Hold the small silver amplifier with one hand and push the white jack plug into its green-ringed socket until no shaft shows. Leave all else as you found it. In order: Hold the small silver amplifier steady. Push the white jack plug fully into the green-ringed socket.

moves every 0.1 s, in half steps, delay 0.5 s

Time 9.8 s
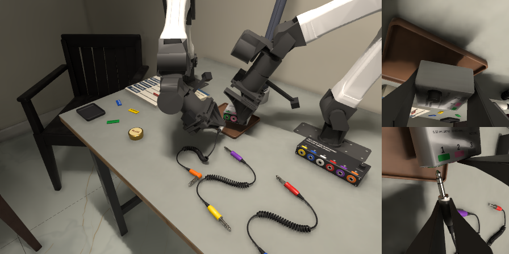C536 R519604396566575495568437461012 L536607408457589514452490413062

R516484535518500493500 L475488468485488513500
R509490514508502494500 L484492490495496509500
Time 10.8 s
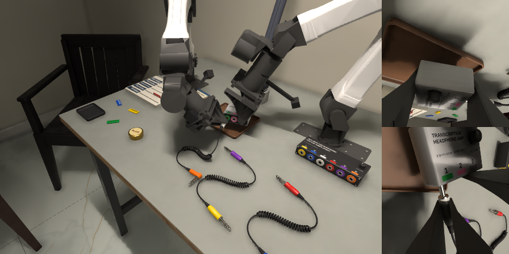C536 R520604399567574496567437460012 L537607407457589512453489412062

R526476580539498488500 L469482431465476519500
R532468597549498486500 L464478416458470524500
R536456610558498483500 L458472399450464527500
R541446622568498482500 L454464384441460530500
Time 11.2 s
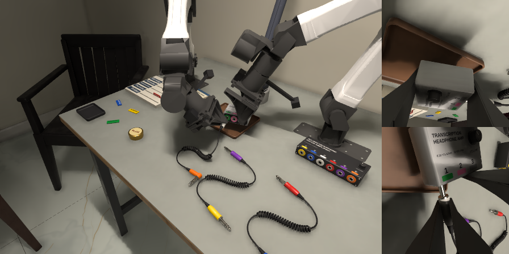C536 R521604399567574497567437459012 L537607407457589512453489412062

R544436631576498479500 L452456371434456531500
R547428636583500477500 L452452360429452534500
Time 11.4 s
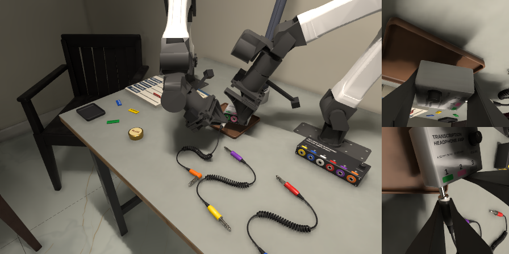C536 R521604401567574498567438459012 L536607406456589511454488412062

R548424635584500476500 L450450358427452536500
R548424626580500474500 L450452364430454535500
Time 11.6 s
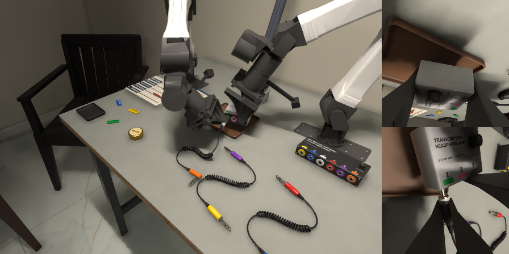C536 R521604402567574498567438459012 L536607406456589510455487412062

R540438602565502476500 L457464392444466529500
R531452574546502481500 L463476423458476524500
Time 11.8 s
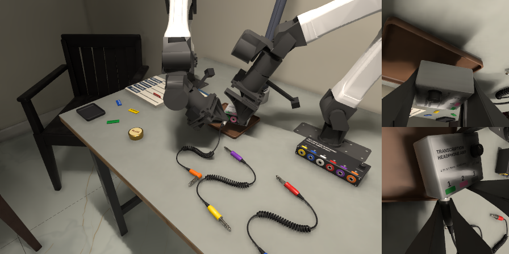C536 R522604404567575500568439459012 L536607405455589508456486411062

R522464549532502484500 L469484451472486518500
R515476525517502488500 L477490478486496512500
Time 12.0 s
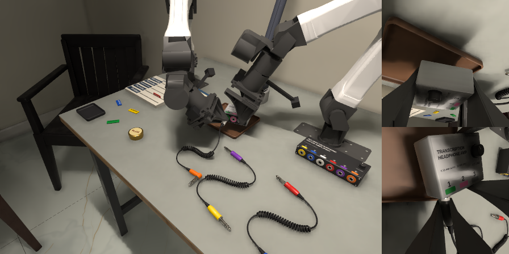C536 R522605405566575500569440459012 L536607405456589507457486411062

R504486498501502493500 L489494506499504504500
R497492475489504497500 L501498528511512500500
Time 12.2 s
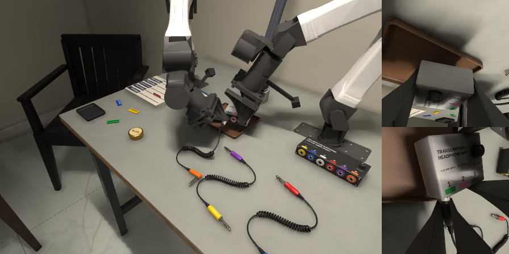C536 R522605405566576500569440459012 L536607405456590507457486411062

R495496470487504499500 L502500532513512498500
R500496477 L502500524
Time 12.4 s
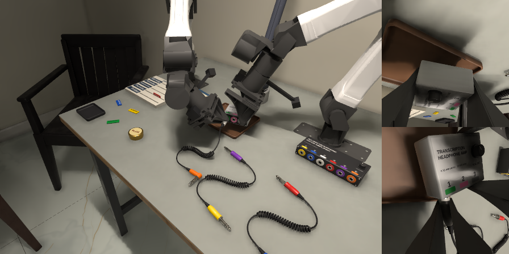C536 R522605404566575498568439459012 L537607406456590509456487411062

R501496487493502499500 L497498514507506501500
R504494496497500497500 L493498507503504503500
R506494497498500496500 L493498504503502503500
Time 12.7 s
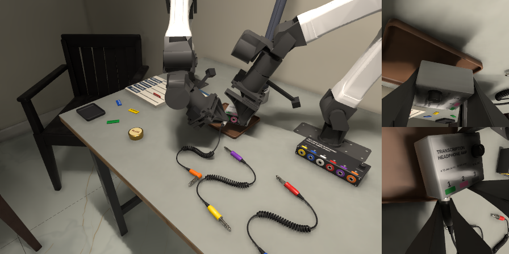C536 R522604403566575497568439459012 L537607407457590510455488412062

hold
hold
R504494496498502496522
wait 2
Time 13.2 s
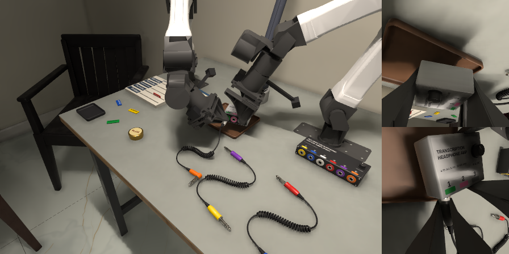C536 R522604402566575497568438460012 L537607407457590511454488412062

hold
R499490499
R489480497
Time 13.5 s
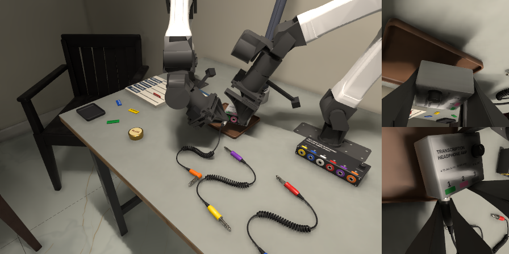C536 R521604402566575497568438460012 L537607407457590511454488412062

R479468496 L498498493501504501500
R470454491 L511498471503508500500
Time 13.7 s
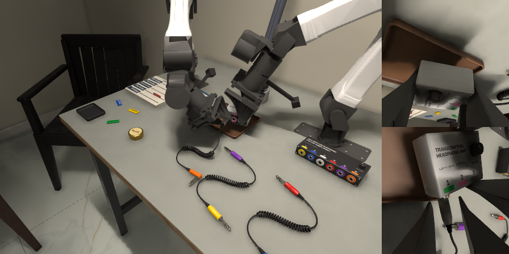C536 R522604402566575496567438460034 L537607407457590511454489412062

R467448488 L526500441503514500500
R464448488 L538500417503518497500
R472460492 L545502404504520496500
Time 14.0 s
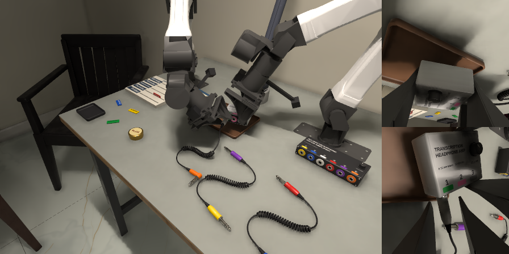C536 R521604402567574496567438460034 L537607407457590512454489412062

R484476496 L547502399504520496500
L547506401504518496500
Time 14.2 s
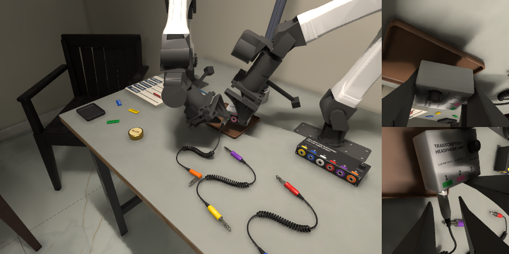C536 R519602402567574496567438459034 L537607407457590512453490412062

L545514401504516496500
L534524424503512497500
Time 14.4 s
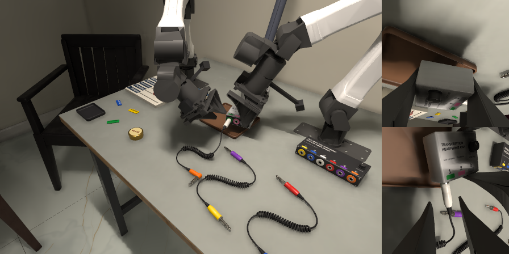C536 R516597400567575495567438459034 L539607402459590514450491414062

L519534454
L505536483
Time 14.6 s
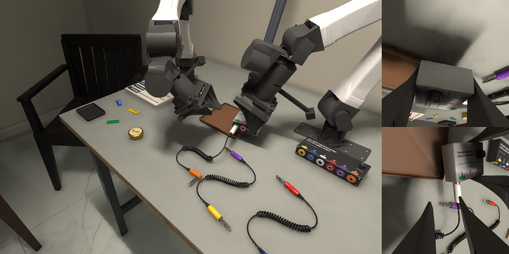C536 R513593400567574496567438459034 L544607393461591517445492417062

L498528496
L496516499
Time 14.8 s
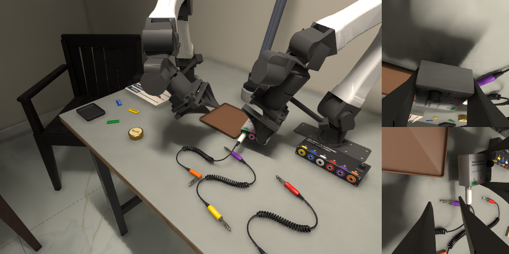C536 R512592400567574496567438459034 L549608383464591520440494420062

hold
hold
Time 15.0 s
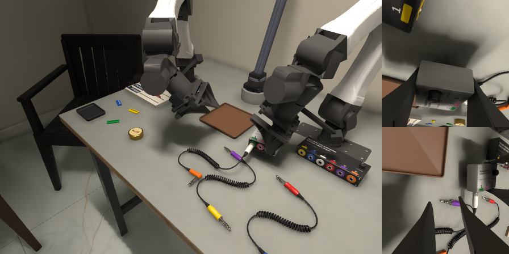C536 R512592400567574496567438459034 L552610375467592522437496422062

L496502502500502503513
hold
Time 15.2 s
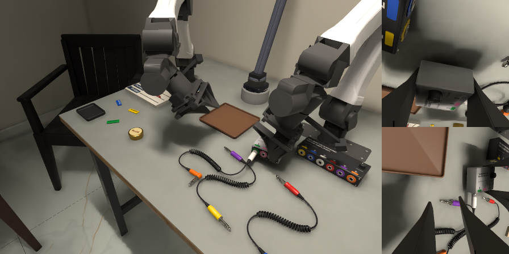C536 R512592400567574496567438459034 L554614373467592522437496423062

hold
hold
